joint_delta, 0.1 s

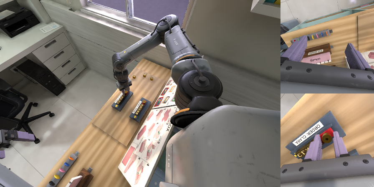R joints 82 81 -113 106 -61 -9 -19, 343 -479 72, 0 0 -100, -75 -66 0, 30. L joints 63 -23 -8 51 1 -115 156, 640 -34 330, 0 -6 -100, -74 -67 4, 94. Torso joints 660. Base. Head -81 60. Camera 170 -66 796, 7 -49 -87, -99 -15 0

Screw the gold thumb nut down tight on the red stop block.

R495502505501501498219500
